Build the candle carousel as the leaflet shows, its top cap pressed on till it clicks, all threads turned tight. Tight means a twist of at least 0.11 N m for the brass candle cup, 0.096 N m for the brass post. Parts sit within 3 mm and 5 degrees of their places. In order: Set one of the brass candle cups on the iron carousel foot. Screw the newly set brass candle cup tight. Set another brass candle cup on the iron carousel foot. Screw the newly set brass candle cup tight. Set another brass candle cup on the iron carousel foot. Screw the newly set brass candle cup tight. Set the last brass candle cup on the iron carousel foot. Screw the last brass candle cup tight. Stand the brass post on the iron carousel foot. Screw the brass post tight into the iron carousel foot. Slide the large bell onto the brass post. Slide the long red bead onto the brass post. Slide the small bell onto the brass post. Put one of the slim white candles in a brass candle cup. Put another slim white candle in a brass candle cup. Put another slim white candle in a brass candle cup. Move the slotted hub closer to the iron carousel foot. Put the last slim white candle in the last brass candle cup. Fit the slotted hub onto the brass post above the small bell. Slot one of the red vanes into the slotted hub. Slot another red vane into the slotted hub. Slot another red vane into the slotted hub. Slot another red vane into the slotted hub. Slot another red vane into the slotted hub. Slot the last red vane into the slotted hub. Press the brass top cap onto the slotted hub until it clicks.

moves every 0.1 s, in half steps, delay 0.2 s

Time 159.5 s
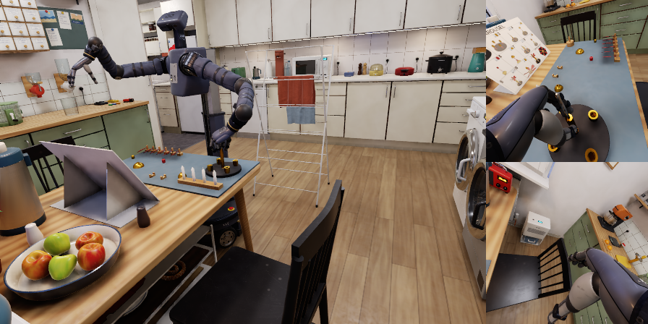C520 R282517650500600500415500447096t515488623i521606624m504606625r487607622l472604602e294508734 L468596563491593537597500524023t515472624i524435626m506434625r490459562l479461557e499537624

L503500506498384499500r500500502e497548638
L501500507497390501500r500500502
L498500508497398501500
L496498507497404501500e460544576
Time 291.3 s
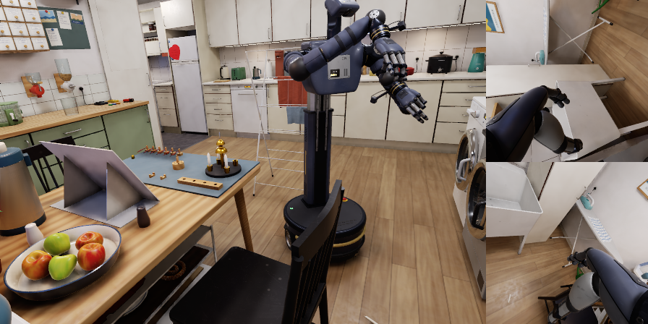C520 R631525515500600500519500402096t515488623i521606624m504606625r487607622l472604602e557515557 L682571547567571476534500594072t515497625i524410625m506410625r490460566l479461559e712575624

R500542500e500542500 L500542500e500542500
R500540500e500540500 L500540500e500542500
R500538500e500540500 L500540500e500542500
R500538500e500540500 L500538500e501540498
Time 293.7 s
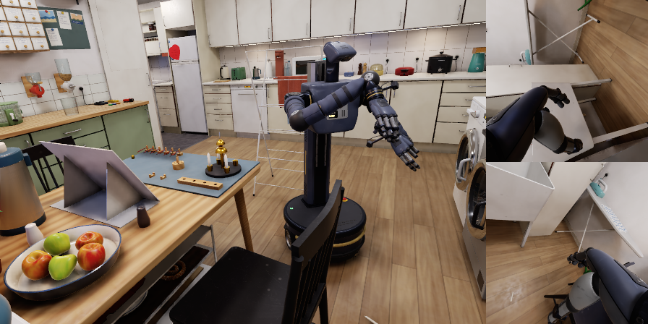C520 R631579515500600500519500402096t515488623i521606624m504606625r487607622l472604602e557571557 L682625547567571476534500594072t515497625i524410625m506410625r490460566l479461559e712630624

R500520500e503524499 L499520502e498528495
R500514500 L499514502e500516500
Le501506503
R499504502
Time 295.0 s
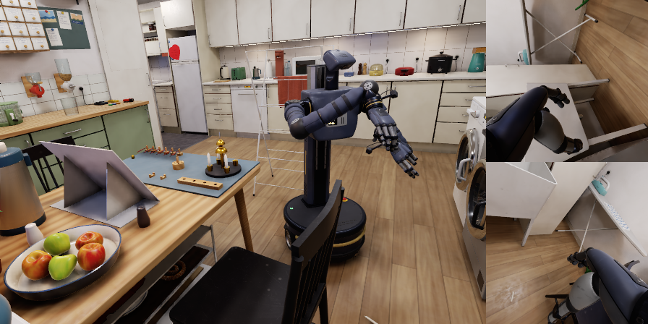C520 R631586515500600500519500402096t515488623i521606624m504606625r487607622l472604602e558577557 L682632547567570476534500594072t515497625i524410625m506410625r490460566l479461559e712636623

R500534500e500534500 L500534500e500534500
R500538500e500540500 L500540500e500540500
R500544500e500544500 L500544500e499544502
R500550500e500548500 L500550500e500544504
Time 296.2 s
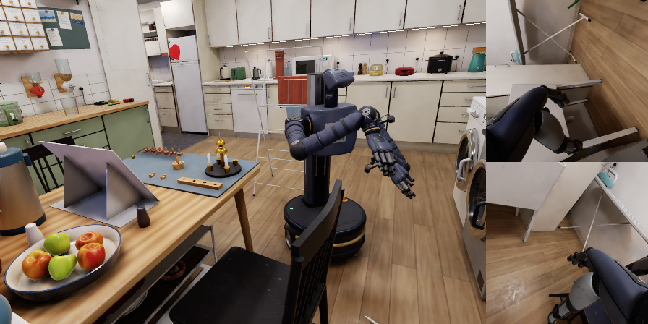C520 R631612515500600500519500402096t515488623i521606624m504606625r487607622l472604602e557601557 L682658547567571476534500594072t515497625i524410625m506410625r490460566l479461559e712661624

R500540500e500540500 L500540500e500542500
R499542502e500542500 L499544502e499542502
R500542500e500542500 L499542502e500542500
R500540500e500542500 L500540500e501542498
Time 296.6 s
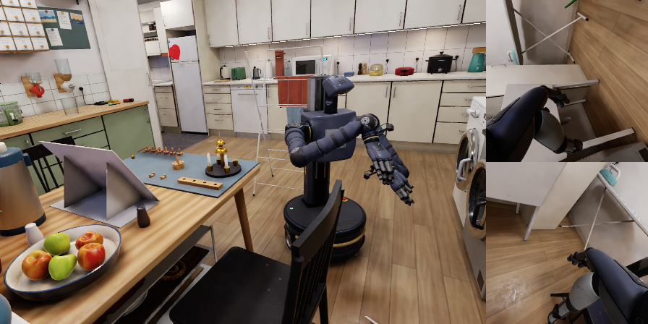C520 R631621515500600500519500402096t515488623i521606624m504606625r487607622l472604602e557610557 L682667547567571476534500594072t515497625i524410625m506410625r490460566l479461559e712670624

R500544500e500544500 L500542500e500542500
R500542500e500542500 L500542500e499542502
R500542500e500540500 L500542500e499542502
R500540500e500540500 L500540500e500540500
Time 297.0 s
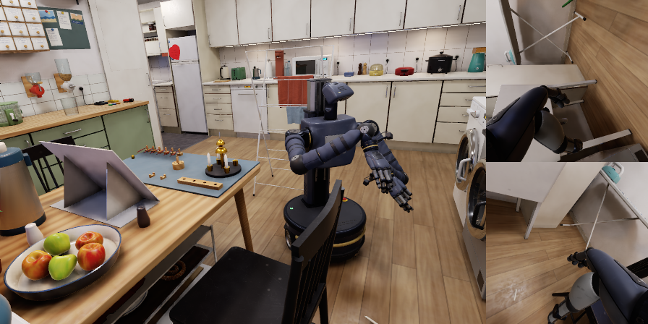C520 R631630515500600500519500402096t515488623i521606624m504606625r487607622l472604602e557619557 L682676547567571476534500594072t515497625i524410625m506410625r490460566l479461559e712679624

R500536500e500538500 L500538500e501538498
R499536502e500538500 L500536500e501538498
R499538502e500540500 L500538500e501540498
R500544500e500544500 L500542500e500542500
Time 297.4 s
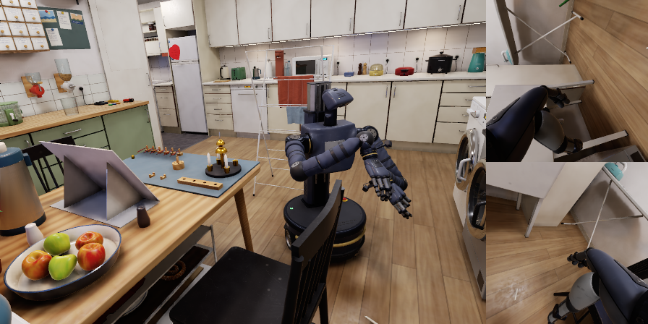C520 R631638515500600500519500402096t515488623i521606624m504606625r487607622l472604602e557628557 L682685547567571476534500594072t515497625i524410625m506410625r490460566l479461559e712687624

R500544500e500542500 L500544500e500542500
R502540501e500540500 L500542500e500542500
R500540500e500542500 L500542500e500542500
R500540500e500542500 L500540500e500542500
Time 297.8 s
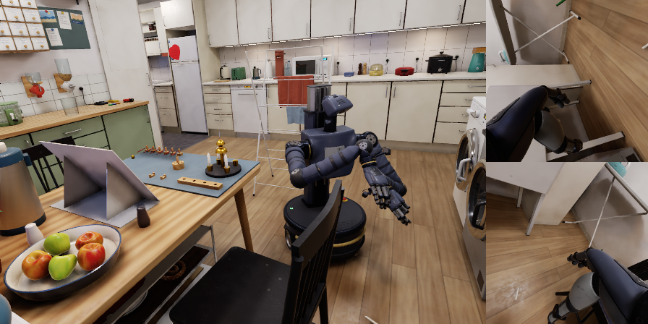C520 R631647515500600500519500402096t515488623i521606624m504606625r487607622l472604602e557637557 L682694547567571476534500594072t515497625i524410625m506410625r490460566l479461559e712696624

R500544500e500542500 L500542500e500542500
R500542500e500542500 L500542500e500542500
R500544500e500544500 L500542500e499542502
R500540500e500540500 L500538500e500540500
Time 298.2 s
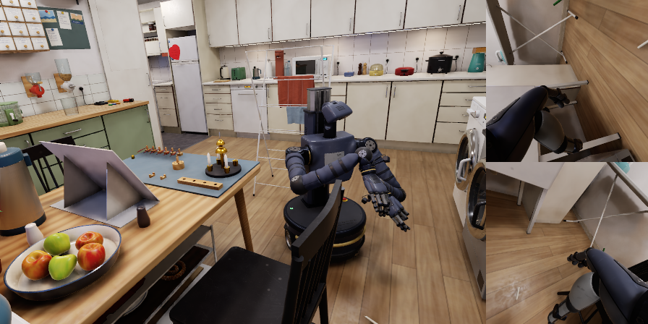C520 R631656515500600500519500402096t515488623i521606624m504606625r487607622l472604602e557646557 L682702547567571476534500594072t515497625i524410625m506410625r490460566l479461559e712705624

R500538500e500538500 L500538500e500540500
R500536500e500538500 L500538500e500540500
R500540500e500540500 L500540500e500540500
R500540500e500542500 L499542502e500540500
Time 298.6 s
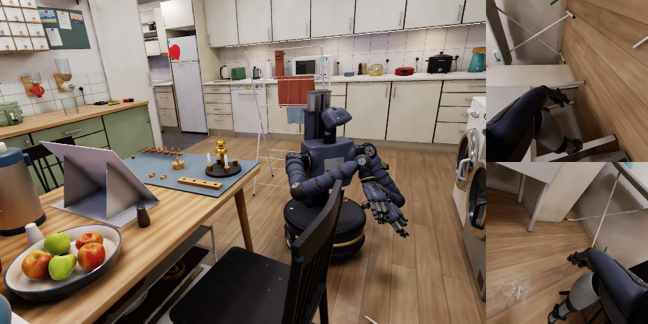C520 R631665515500600500519500402096t515488623i521606624m504606625r487607622l472604602e557654557 L682711547567571476534500594072t515497625i524410625m506410625r490460566l479461559e712713624

R500540500e500542500 L500540500e500542500
R500540500e500540500 L500540500e500542500
R500540500e500540500 L500540500e501542498
R500540500e500542500 L500540500e501542498
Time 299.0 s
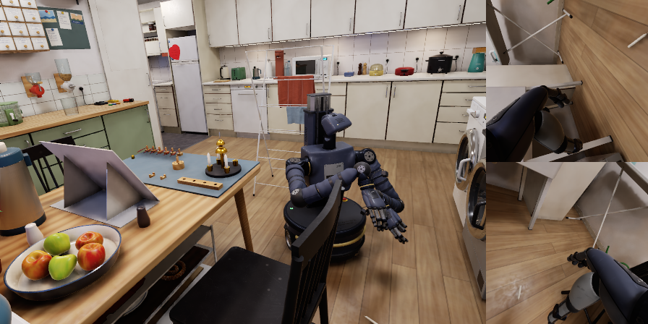C520 R631673515500600500519500402096t515488623i521606624m504606625r487607622l472604602e557663557 L682720547567571476534500594072t515497625i524410625m506410625r490460566l479461559e712722624

R500536500e500540500 L500536500e499540497
R500532500e503534499 L500532500e498538495
R499526502e501528498 L500526500e500532496
R499518502e500520500 L500518500e499522497
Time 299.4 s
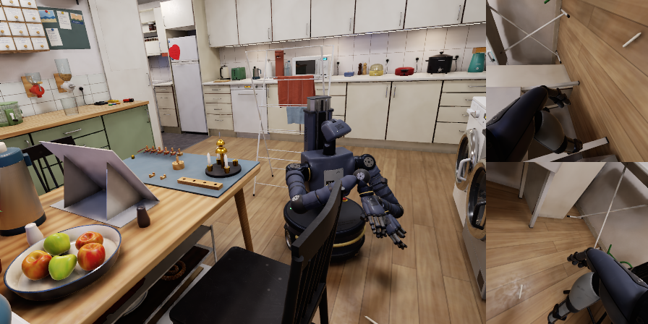C520 R631681515500600500519500402096t515488623i521606624m504606625r487607622l472604602e558672557 L682728547567571476533500594072t515497625i524410625m506410625r490460566l479461559e712731624

R500510500e500512500 L500510500e500512500
hold
hold
hold
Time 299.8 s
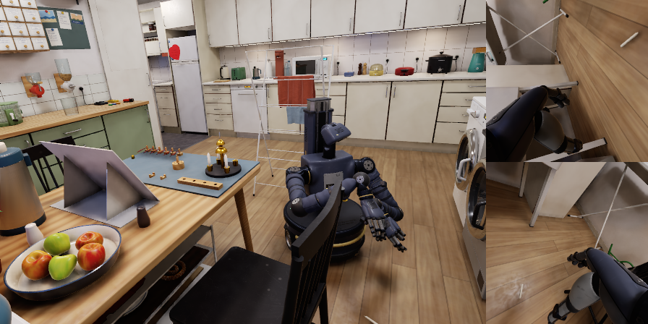C520 R631685515500600500519500402096t515488623i521606624m504606625r487607622l472604602e558676557 L682731547567571476534500594072t515497625i524410625m506410625r490460566l479461559e712736623

Lt500501500i500499500m500501500
Lt500504500i498495500m500514497
Lt500509500i495490500m499535482
Lt500513499i494487499m500540463
Lt500511498i494491498m501529455
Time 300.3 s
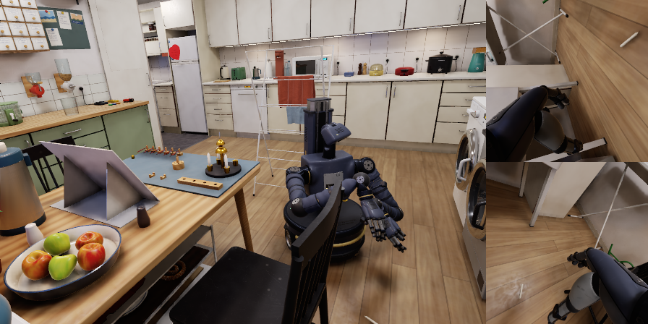C520 R631685515500600500519500402096t515488623i521606624m504606625r487607622l472604602e558676557 L682731547567571476534500594071t515499625i522407625m506419623r490460566l479461559e712736623

Li496495499
hold
Lt500501500m500501496
hold
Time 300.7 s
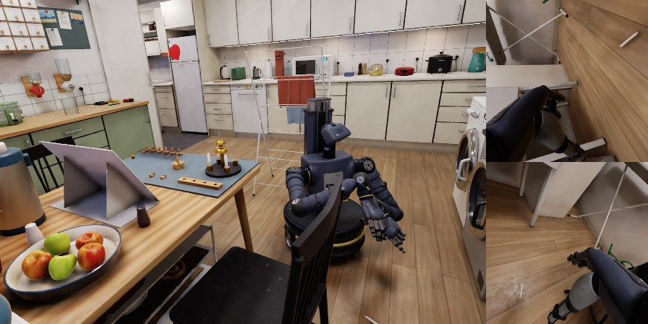C520 R631685515500600500519500402096t515488623i521606624m504606625r487607622l472604602e558676557 L682731547567571476534500594071t515511623i516396624m506456576r490460566l479461559e712736623

hold
hold
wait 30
L481518489500506500500t500493501i500514502
L461538476500512500500t500489501i500519502
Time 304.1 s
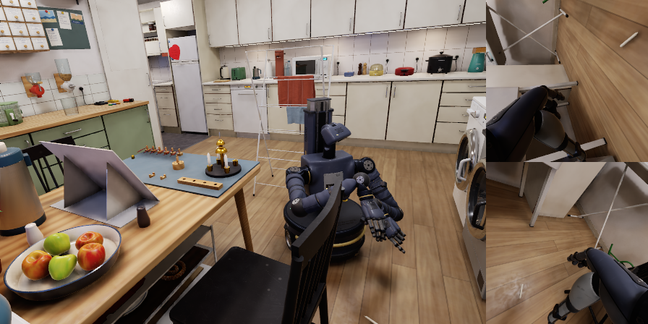C520 R631685515500600500519500402096t515488623i521606624m504606625r487607622l472604602e558676557 L682731547567571476534500594072t515512623i515394623m506457574r490460566l479461559e712736623

L444554464500518500500t500488501i500516501
L434564459500522500500t500488500i500512500
L428570453500524500500t500488500i500512500
L426570452499524502500t500487500i500512500
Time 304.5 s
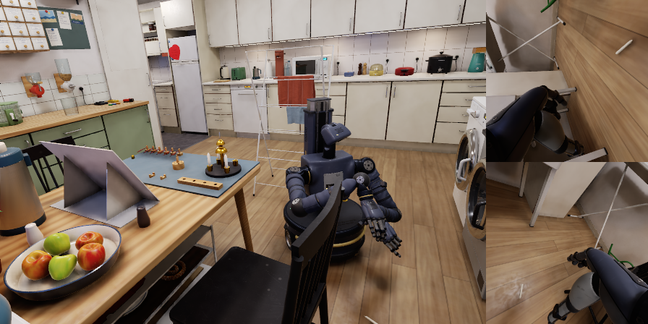C520 R631685515500600500519500402096t515488623i521606624m504606625r487607622l472604602e558676557 L675738542565570471541500591052t515502624i515412625m506457574r490460566l479461559e709738623

L426570452499524502500t500488500i500512500
L426570452499524502500t500489500i500505500
L426570452499524502500t500491500i500505500
L428570453499526502500t500495500i500501500
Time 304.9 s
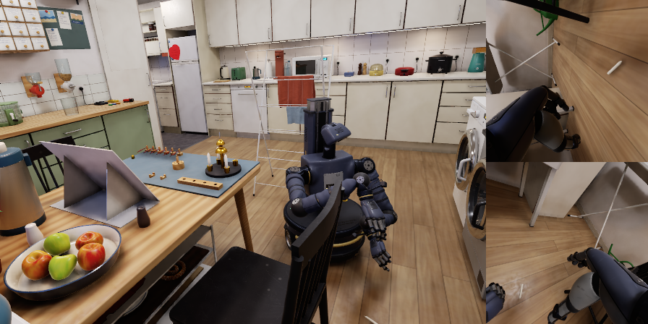C520 R631685515500600500519500402096t515488623i521606624m504606625r487607622l472604602e558676557 L659753532559571461555499583030t515487624i515426625m506457574r490460566l479461559e702740621

L428572453499526502500t500499499i500507499r500500499
L430572452499524502500t500498500i500502500r500499500
L438572459499524502500t500498500i500502500e466492474
L452572467499522502500t500493499i500505499m500500499r500500499l500500499e472492480
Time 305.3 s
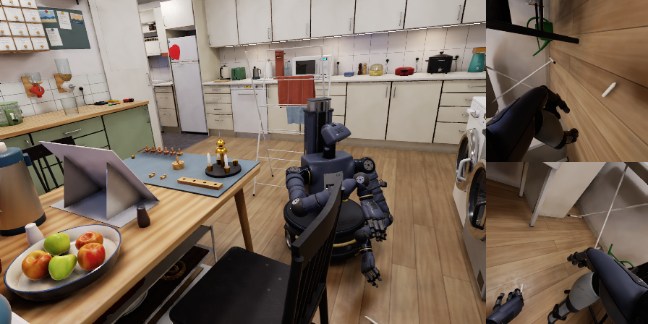C520 R631685515500600500519500402096t515488623i521606624m504606625r487607622l472604602e558676557 L643768522552571452569499572020t515478624i515431625m506457574r490460566l479461559e693740617

L467570477499514502500t500499500i499500500m500500501r499500500l500501500e472498489
L479564484t500496499i500503499m500500499r500500499l500500499e466502495
L488562489t500501501i500497501m500500501r500500501l500500501e468504500
L495562493e470502501
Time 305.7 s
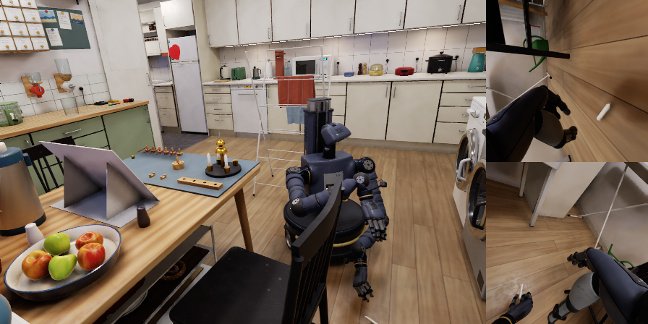C520 R631685515500600500519500402096t515488623i521606624m504606625r487607622l472604602e558676557 L632784515544571445578499562013t515474624i515435625m506457574r490460565l479461559e685739612

L497558496e474502502
L498550499e480498498
L500530500e490498497
Le497498498
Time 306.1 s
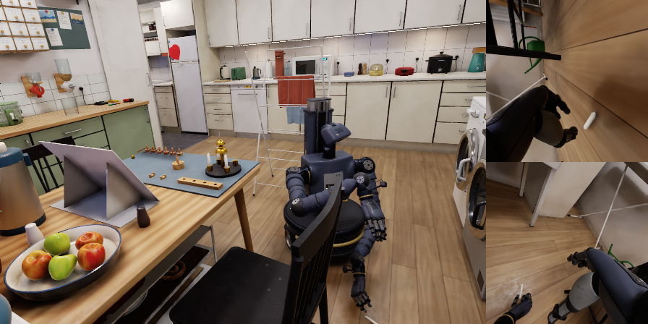C520 R631685515500600500519500402096t515488623i521606624m504606625r487607622l472604602e558676557 L630797513544571445579500562016t515475625i515432626m506457574r490460566l478461560e678739612

L500500500
hold
L501502498
L503512495e500494491
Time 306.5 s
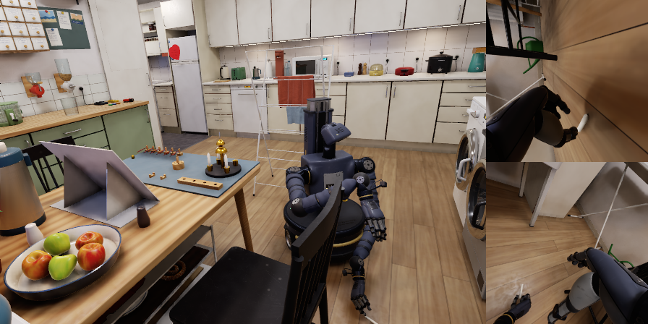C520 R631685515500600500519500402096t515488623i521606624m504606625r487607622l472604602e558676557 L630801513544571445579500562016t515475625i515432626m506457574r490460566l478461560e677739612

L506524494e497488485
L508530493e494486483
L506528494e489486483
L503526495e487490486
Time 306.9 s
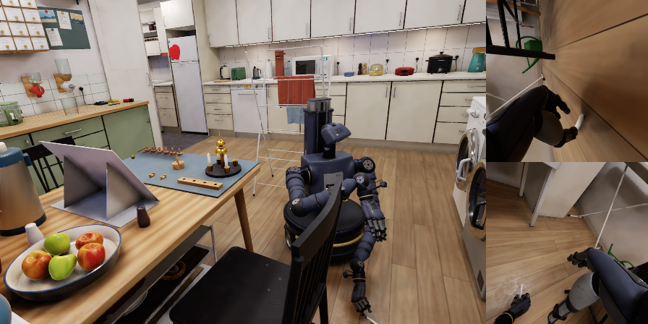C520 R631685515500600500519500402096t515488623i521606624m504606625r487607622l472604602e558676557 L631804512544571445579500562016t515475625i515432626m506457574r490460566l478461560e676738610

L501522498t500494500i500505500e486494492
L500516500i500506500e490494494
L500508500t500494500i500507500e494494494
L500504500t500495500i500507500e499496497
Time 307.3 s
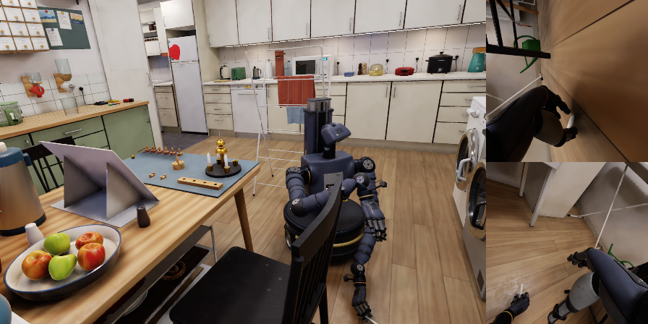C520 R631685515500600500519500402096t515488623i521606624m504606625r487607622l472604602e558676557 L632810511544571445579500562012t515472625i515434626m506457574r490460566l478461560e674736607

Lt500495500i501507500
L502502501500500500500t500494499i501508499
Lt500494500i501510499
Lt500498499i501506498
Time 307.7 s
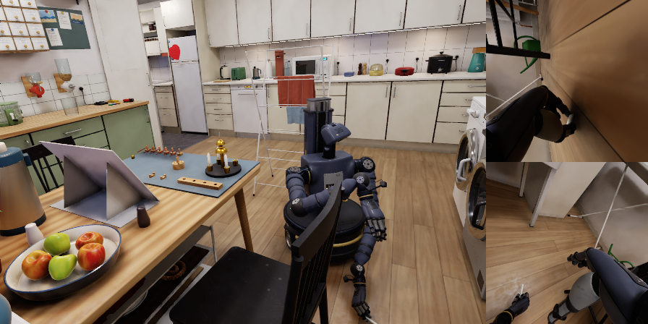C520 R631685515500600500519500402096t515488623i521606624m504606625r487607622l472604602e558676557 L631810511543571444579500562003t515466625i515440627m506457574r490460566l478461560e673735607

Lt501494498i502510497m500500499r500500499l501500499
Lt501489496i502513495m500500497r500500497l501500497
hold
Lt501489497i502513496m500500497r500500497l501500497
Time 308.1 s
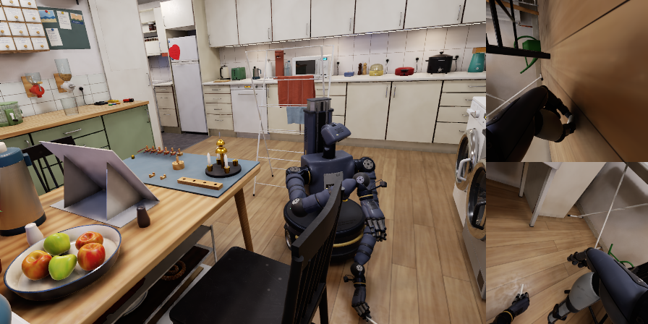C520 R631685515500600500519500402096t515488623i521606624m504606625r487607622l472604602e558676557 L631810511543571444579501562001t515465625i516442626m506457574r490460566l479461559e673735607

Lm500500497r500500497l501500497
Lm500500497r500500497
hold
Lm500500497r500500497l500500498
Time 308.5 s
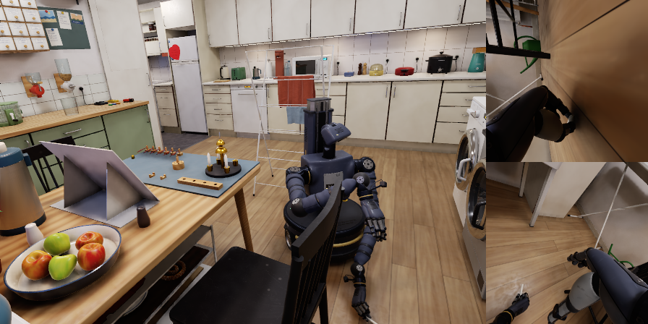C520 R631685515500600500519500402096t515488623i521606624m504606625r487607622l472604602e558676557 L631810511543571444579501562000t515465625i516443626m506457570r490460562l479461555e673735607

hold
hold
L502498501m500500497r499499498l500499499
L502490501
L500480500t502491497i502511496l500499499e521492491
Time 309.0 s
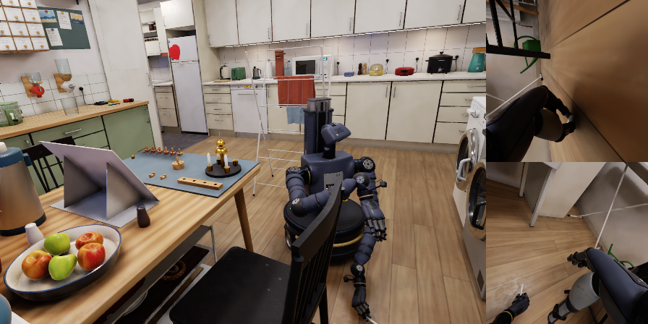C520 R631685515500600500519500402096t515488623i521606624m504606625r487607622l472604602e558676557 L631810511543571444579500562000t515465625i516443627m506457567r491460559l479461553e673735607

L501470498t501494498i501507497m500499499r500498499l500499499e528488486
L501458498506492506500i501506498m500499501r500498501l500499501e531486485
L501444498514484512500m500500502r500499502l500500502
L505422496518476517500t501492498m500500503
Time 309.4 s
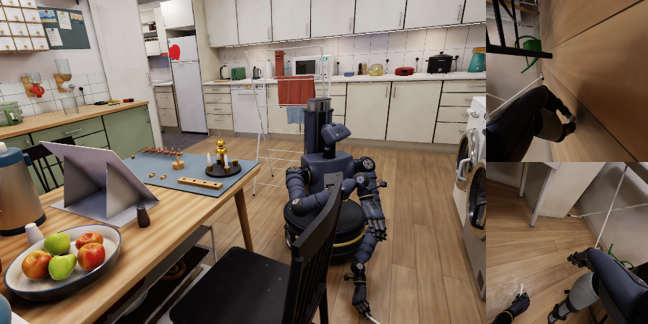C520 R631685515500600500519500402096t515488623i521606624m504606625r487607622l472604602e558676557 L632806511544571444579500562001t515466625i516444626m507456564r490459557l478459552e677734605

L513410501521472521500t501493498i501507498
L526410507523472524500
L542420514522470526500t500492498i501509497
L555432517519468527500t501491498i502510497m500500499e558486502
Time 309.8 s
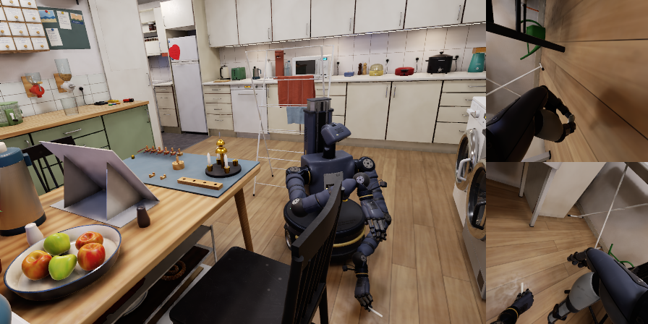C520 R631685515500600500519500402096t515488623i521606624m504606625r487607622l472604602e558676557 L633791512542581460568501573001t515465624i516443626m507456567r490458559l478459554e685730602

L560442520518468529500t501490497i502511497m500500498r500500499l501500499
L567448523517470528500t501489497m500500497r500499498l500499498e555500524
L574450527516470529500t501488496i502512496e555506533
L580452529513468530500m500499498r500499498e562504537
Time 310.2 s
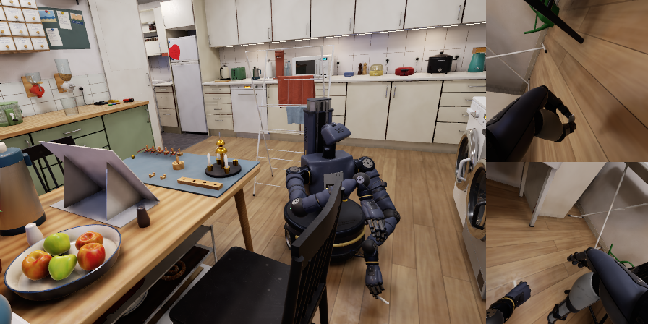C520 R631685515500600500519500402096t515488623i521606624m504606625r487607622l472604602e558676557 L643777516531593481550501586001t515465625i516443626m507456566r490458559l478459553e697727603

L582452529510468531500l500500499
L583454532510470531500t501489497
L585452533509470533500
L585452533507470533500
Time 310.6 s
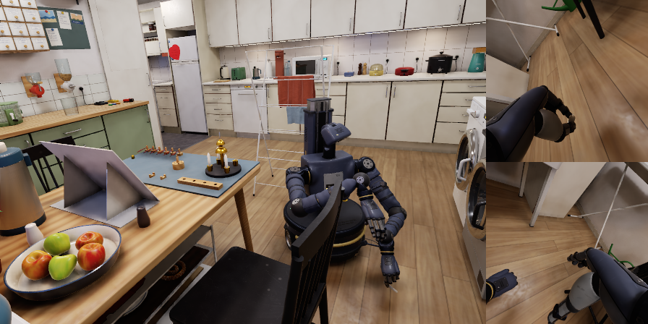C520 R631685515500600500519500402096t515488623i521606624m504606625r487607622l472604602e558676557 L658767522512599495530501595001t515465624i517443626m507455563r490457557l478458552e710728610

L585454533505468532500
L582454534502470533500
L582454534500470532500
L581454536499470531500
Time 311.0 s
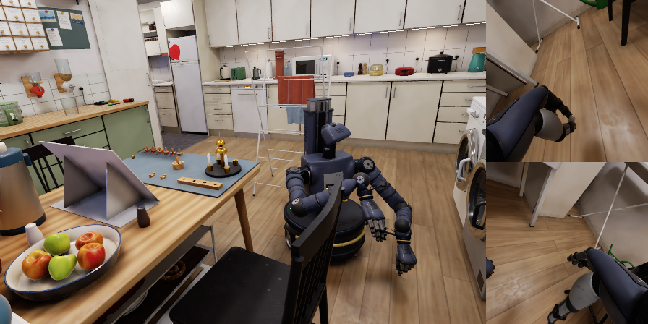C520 R631685515500600500519500402096t515488623i521606624m504606625r487607622l472604602e558676557 L675756530488599500508501600001t515465625i517443626m507455563r490457556l478458551e723727621

L583454537498470533500
L583454537495470534500
L583454537493470533500
L580456537491470532500
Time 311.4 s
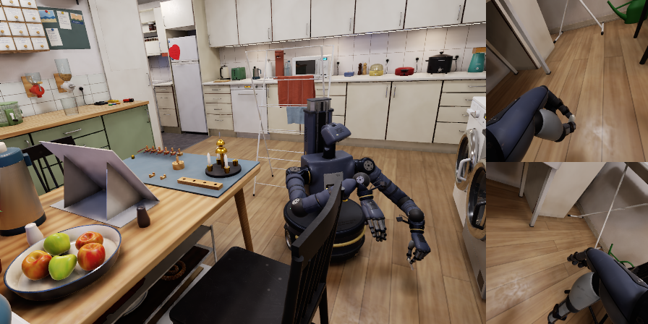C520 R631685515500600500519500402096t515488623i521606624m504606625r487607622l472604602e558676557 L692746537465593494485500599001t515465625i517443626m507455563r490457556l478458551e734725636

L578456536491470529500
L574460536489472528500
L567462532488476525500
L554472526489480519500e509484553
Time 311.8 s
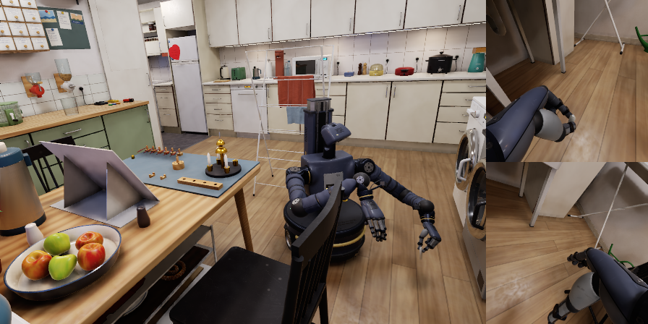C520 R631685515500600500519500402096t515488623i521606624m504606625r487607622l472604602e558676557 L711735545445581477461500592001t515465625i517443626m507455563r490457556l478458551e742721656

L538480519493486512500t502490497i501510497m500500499
L519490511496492507500t502491497i501509497
Lt502494498i500506498m500501501r500500501l501500501
Lm500501503r500501502l501501502
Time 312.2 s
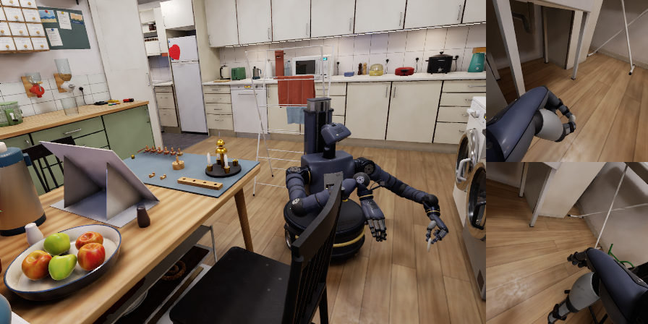C520 R631685515500600500519500402096t515488623i521606624m504606625r487607622l472604602e558676557 L720729549440572465450500586001t515465625i516443626m507455563r490457556l478458551e743719664

Lm500501504r500501503
Lt500493498l500501502
R500496500 L500496500
R500490500e500492500 L500490500e500490500
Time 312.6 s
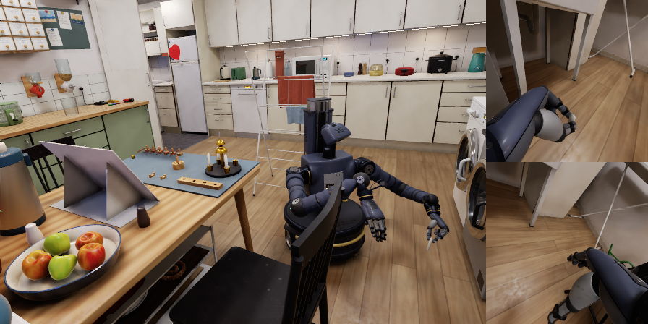C520 R631685515500600500519500402096t515488623i521606624m504606625r487607622l472604602e558676557 L721729549439571463449500586001t517465625i516443626m507456565r490458558l479459553e743719665

R500484500e500484500 L500482500e500482500
R499478502e500476500 L500476500e500476500
R500472500e500470500 L500472500e500472500
R500464500e500464500 L500464500e500464500
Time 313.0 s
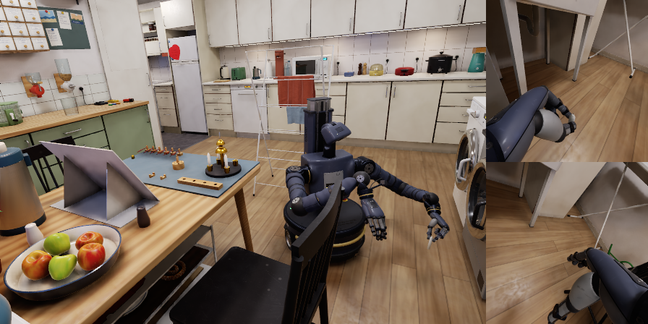C520 R631683515500600500519500402096t515488623i521606624m504606625r487607622l472604602e558674557 L721727549439571463449500586001t516465624i516443626m507456567r490458559l478460554e743717665

R500458500e500460500 L500458500e500458500
R500454500e500456500 L500454500e501456498
R500448500e503452499 L500448500e504454497
R500450500e503454499 L500450500e503456499
